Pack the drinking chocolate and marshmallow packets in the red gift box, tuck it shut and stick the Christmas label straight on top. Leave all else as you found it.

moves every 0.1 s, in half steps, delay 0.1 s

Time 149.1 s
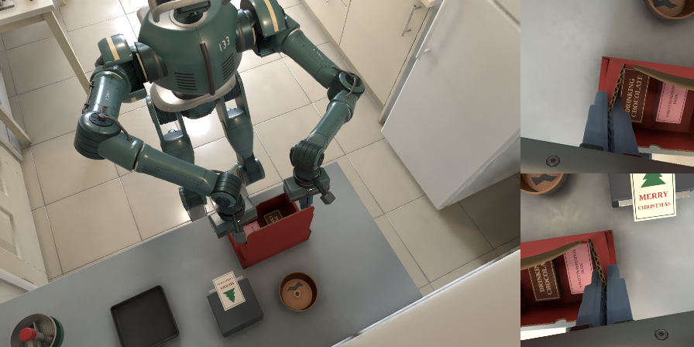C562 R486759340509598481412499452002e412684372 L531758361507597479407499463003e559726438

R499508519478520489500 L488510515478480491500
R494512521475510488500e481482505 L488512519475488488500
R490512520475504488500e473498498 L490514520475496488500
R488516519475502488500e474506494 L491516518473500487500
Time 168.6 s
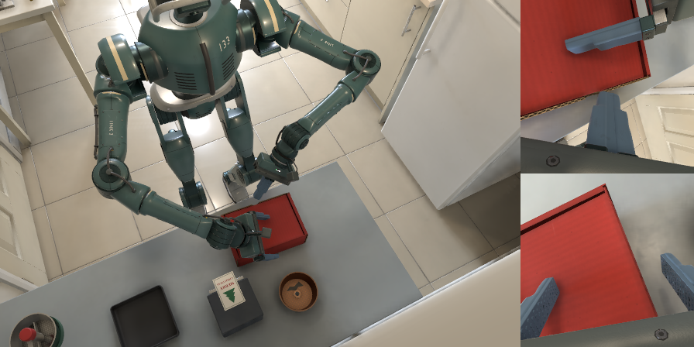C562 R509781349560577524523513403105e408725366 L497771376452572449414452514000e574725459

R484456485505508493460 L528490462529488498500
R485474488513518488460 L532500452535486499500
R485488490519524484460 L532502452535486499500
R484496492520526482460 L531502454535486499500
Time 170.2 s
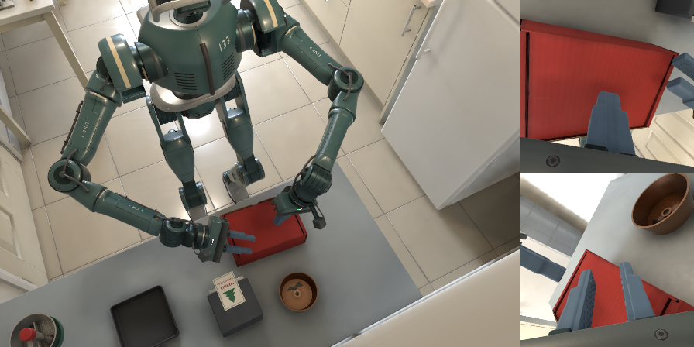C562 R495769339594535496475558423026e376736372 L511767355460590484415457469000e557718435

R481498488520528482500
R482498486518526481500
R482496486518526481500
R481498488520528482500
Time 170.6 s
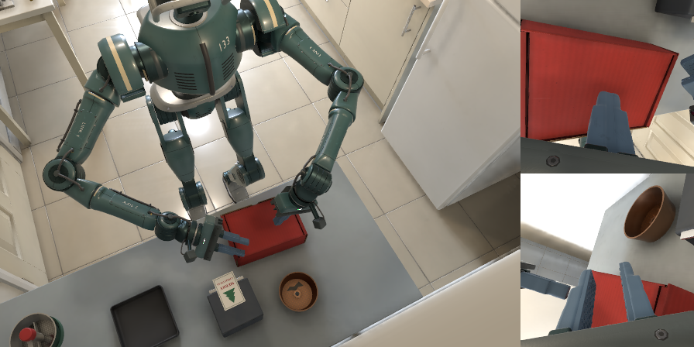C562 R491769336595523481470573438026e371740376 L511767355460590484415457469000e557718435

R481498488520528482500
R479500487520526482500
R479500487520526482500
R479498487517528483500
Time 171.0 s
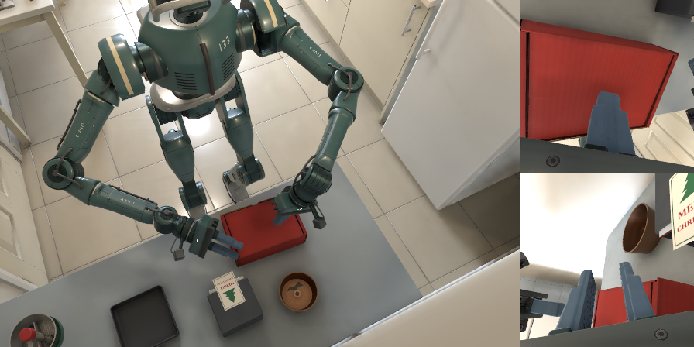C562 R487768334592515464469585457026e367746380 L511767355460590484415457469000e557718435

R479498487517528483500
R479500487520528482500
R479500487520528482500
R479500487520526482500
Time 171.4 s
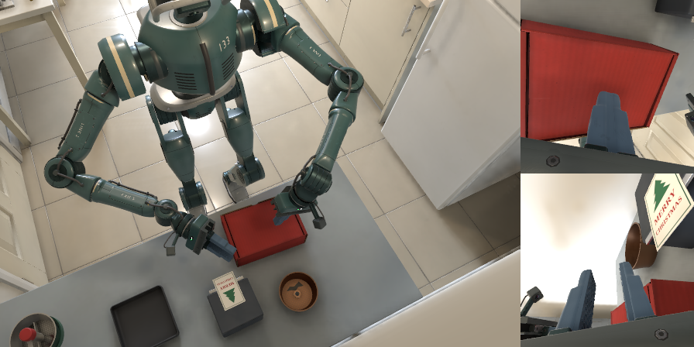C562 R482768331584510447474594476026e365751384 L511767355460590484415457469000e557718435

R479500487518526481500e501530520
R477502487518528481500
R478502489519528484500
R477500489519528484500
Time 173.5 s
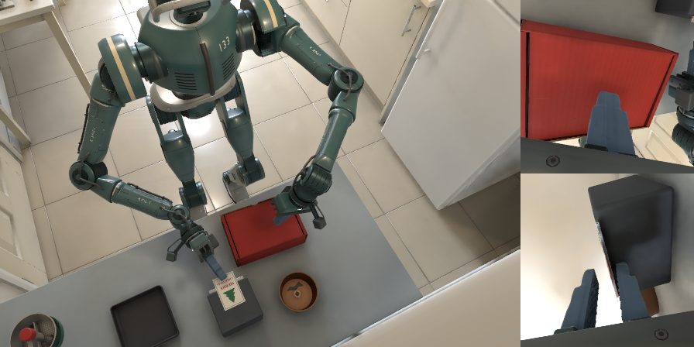C562 R477780318561510422496600509020e375766391 L511767355460590484415457469000e557718435

R500498500500500500497
hold
R500500500500500500497
R500500500500500500497
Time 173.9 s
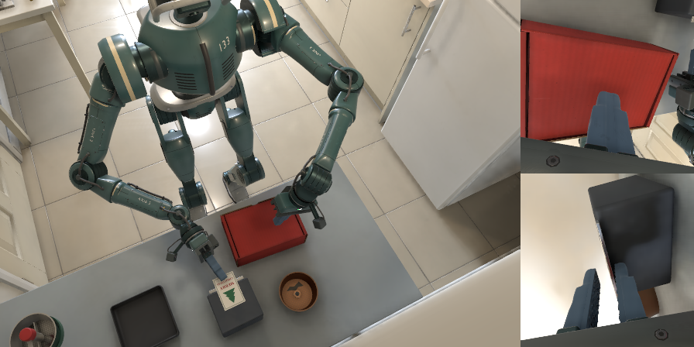C562 R477780318561510422496600509015e375766391 L511767355460590484415457469000e557718435

R500500500500500500497
R500500500500500500497
R500500500500500500497
R500500500500500500497
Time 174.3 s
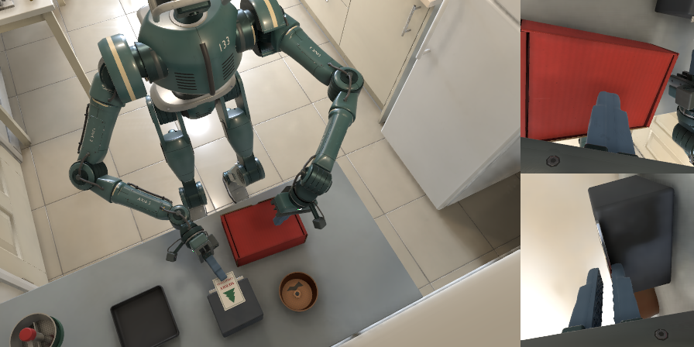C562 R477780317561510422496600509009e375766391 L511767355460590484415457469000e557718435

hold
R500500500500500500497
hold
hold
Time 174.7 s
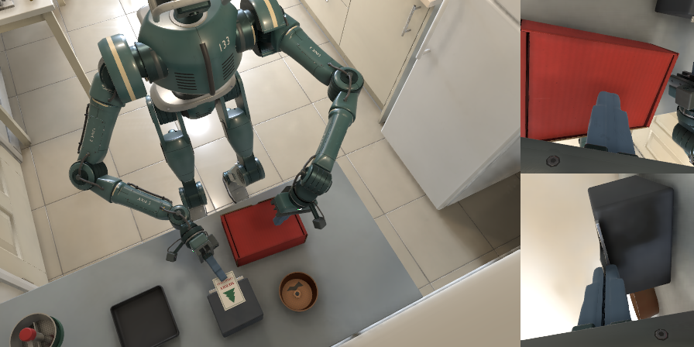C562 R477780317561510422496600509000e375766391 L511767355460590484415457469000e557718435

hold
hold
R497494507
R493484517
R489470523
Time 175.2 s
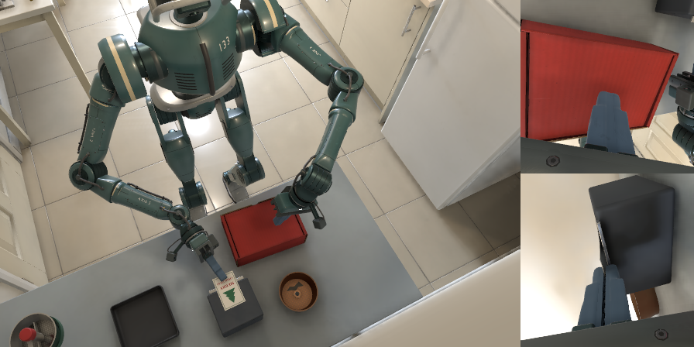C562 R477780318561510422495600509000e374766391 L511767355460590484415457469000e557718435

R489456528
R499454536
R511460547502502501500
R531472564506504502500e519500490
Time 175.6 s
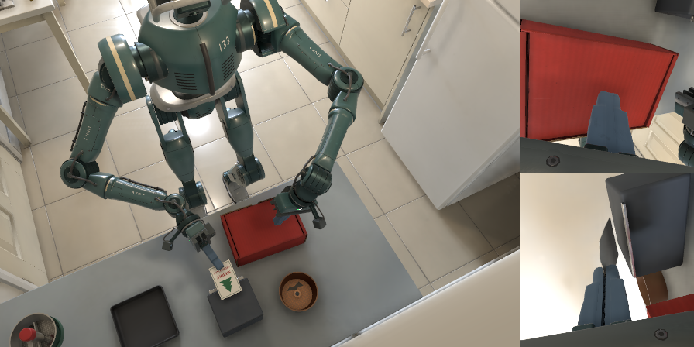C562 R475770326561510422495600509000e370762390 L511767355460590484415457469000e557718435

R549484577507504503500e540516492
R556492582507504503500e556530500 L500500500
R557498585507506503500e564538506
R556504587507506503500
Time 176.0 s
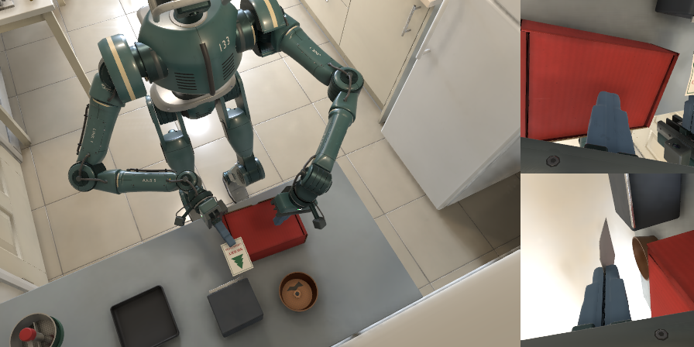C562 R484767340559515421494599514000e377766389 L511767355460590484415457469000e557718435

R556510587507504503500
R557516585507504503500
R553514579507504503500
R530508548
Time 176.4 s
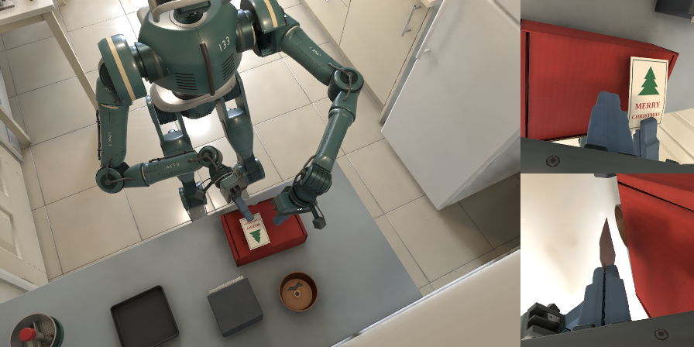C562 R496769359555520419492598520000e393775393 L511767355460590484415457469000e557718435

R509502516
hold
R500500500
R500504500 L498502499
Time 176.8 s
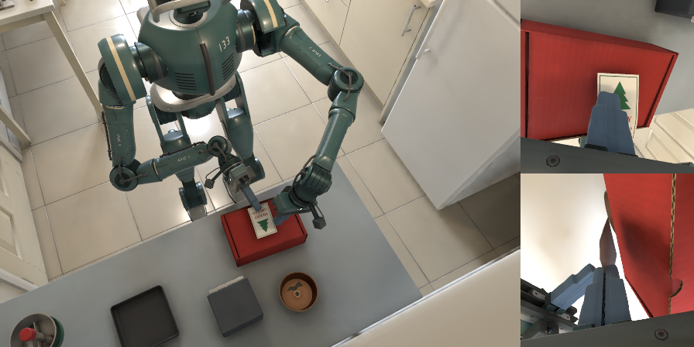C562 R500770365554523419492597522000e399777396 L511767355460590484415457469000e557718435

R501518498 L483514493
R501532496 L467530487
R501530498 L467538487
R500522500 L477538489
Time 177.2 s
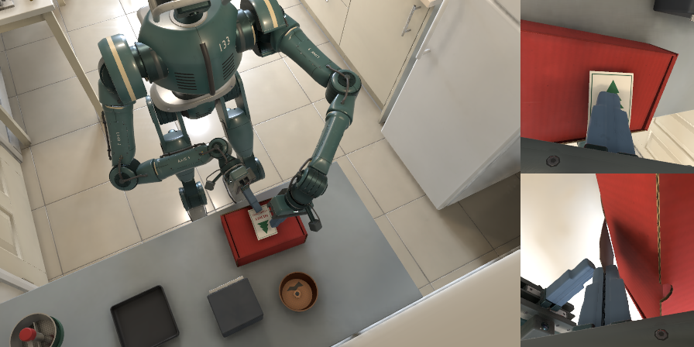C562 R500775365554523419492597522000e398778398 L506771353460590484415457469000e554721432

R500512500 L488536493
R500504500 L495534496
L498524499
L500514500
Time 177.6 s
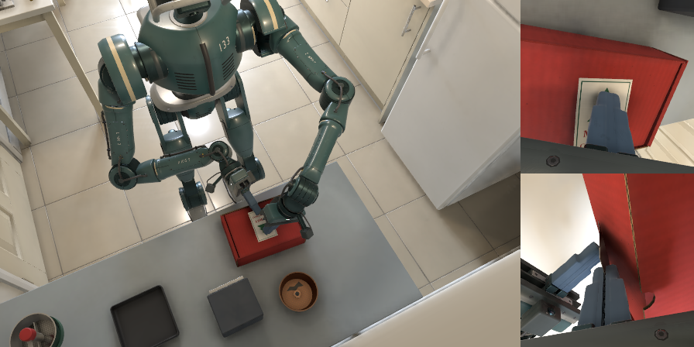C562 R500777365554523419492597522000e397779398 L504778352460590484415457469000e552724431

L502510501
hold
hold
R499498502501500498514
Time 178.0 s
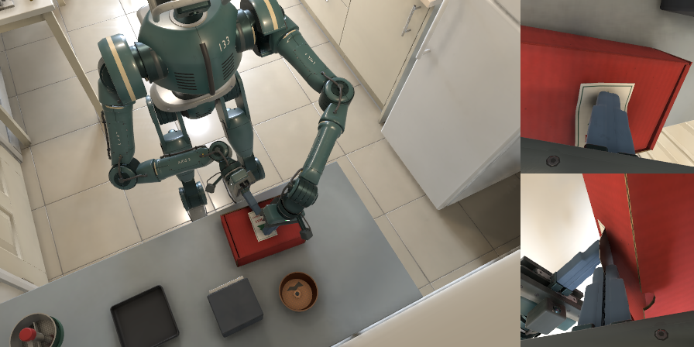C562 R500777365554523419492597522000e397778398 L504779352460590484415457469000e552724431

R499494502
R500494500
R499496502e498494493
R487496516500494500500
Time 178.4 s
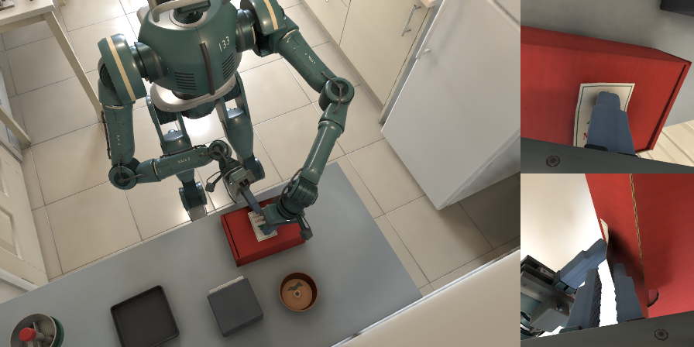C562 R500776365555522419493597522014e397779398 L504779352460590484415456470000e552724431

R472494528502490501500
R459484516507498503500
R451470494514510503500 L502506501
R443462475519518505500 L501498503
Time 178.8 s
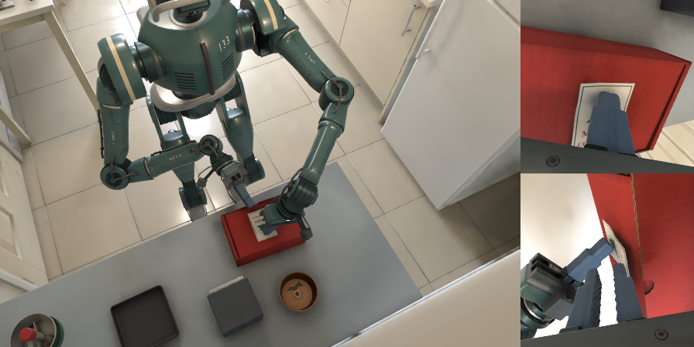C562 R492772368555527421491596527014e391777397 L504779352460590484415456470000e552724431

R441458470522522504500 L501488509
R440456468522524504500 L492490525
R439456470522524504500e510482476 L485498537e525490518
R439456470523522507500 L492512527e516496513
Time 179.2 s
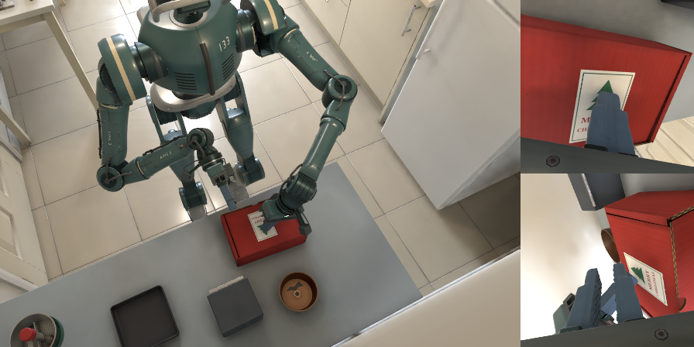C562 R481764362542540419493591542014e391775395 L503778355460590484415457469000e554723432

R441456470523522507500 L498518510
R440458472524524505500 L500514500
R444460474522524504500 L498508499
R466476482512514503500 L497498501
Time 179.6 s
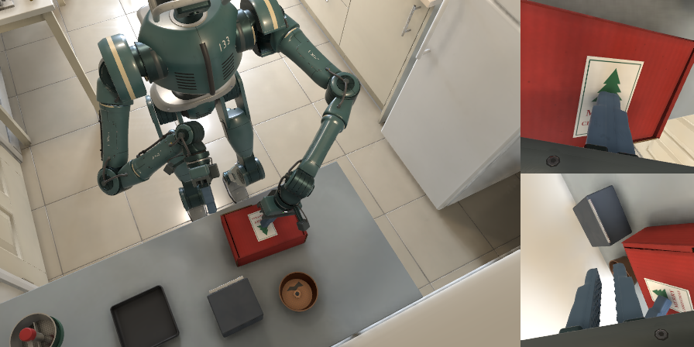C562 R467754356527556422498582558014e394771389 L502779358460590483415457469000e556723434

R490492494 L495488507
L486490529
L482498547
R500500500 L488512536
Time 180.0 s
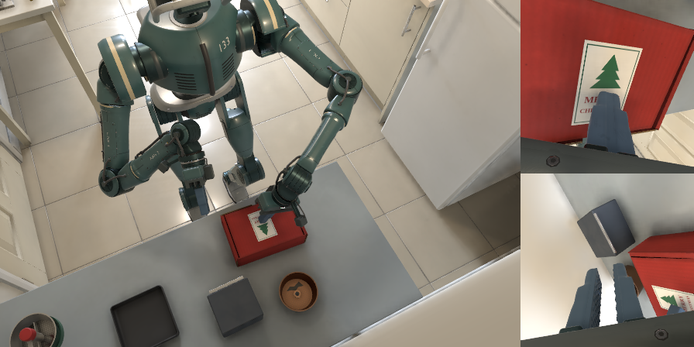C562 R464752355524559423500580560014e395769387 L500778363460590484415457469000e559722437

L497520512
L499516502
L500510500
hold
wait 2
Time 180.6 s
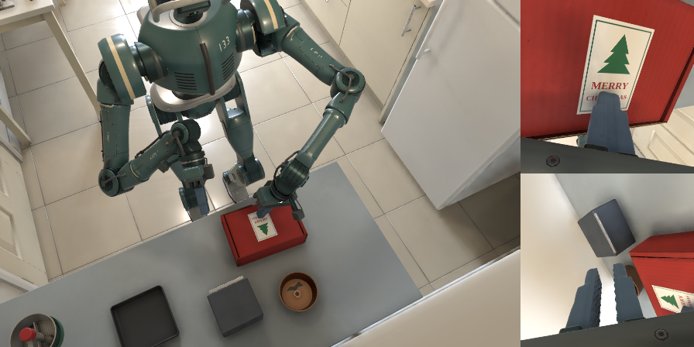C562 R464752355524559422500580560014e395769387 L499780365460590483415457469000e560722438

R501500498502500501540 L502484501
R501500498502500501540 L507462503502500501540
R500500500500500500540 L524448510500500500540
R500500500500500500533 L545450522500500500540
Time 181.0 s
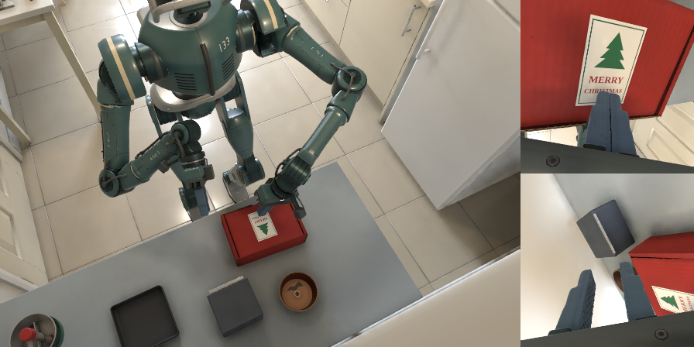C562 R464752355523559423500579561035e396769387 L502773366460590484415457469008e562719440

L562452529500500500540
L569458532502500501540
L570458534502502501534
L569458533500502500500
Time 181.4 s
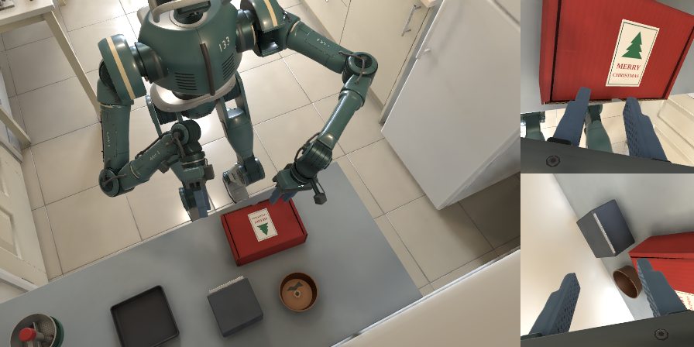C562 R464752355523559423500579561059e396769387 L516764373460590484415457469044e570715450

L569458532
L566462530
L539478520
L514492508
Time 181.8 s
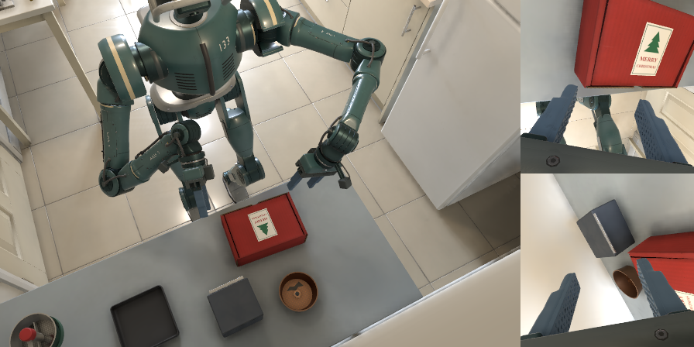C562 R464752355523559423500579561059e396769387 L528756379460590484415457470060e574713458

hold
hold
hold
hold
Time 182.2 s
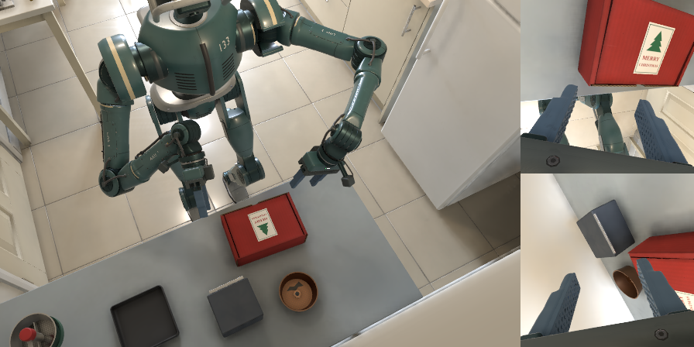C562 R464752355523559423500579561059e396769387 L529756379460590484415457470060e575713459

hold
hold
hold
hold
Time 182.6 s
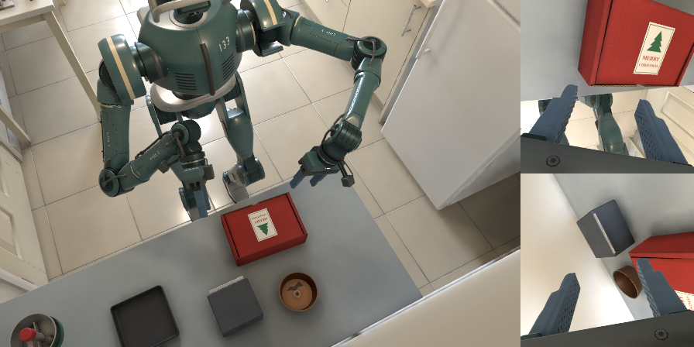C562 R464752355523559423500579561059e396769387 L529756379460590484415457470060e575713459

hold
hold
hold
hold
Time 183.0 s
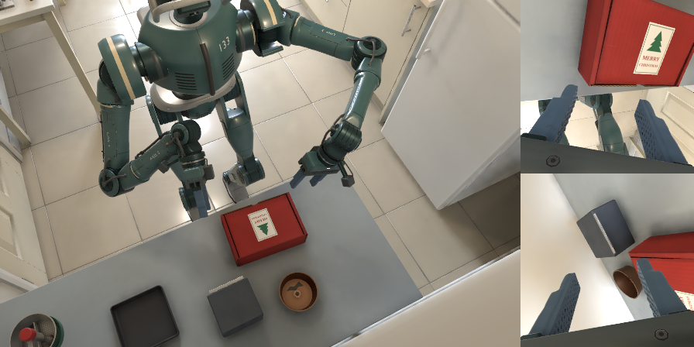C562 R464752355523559423500579561059e396769387 L529756379460590484415457470060e575713459

done
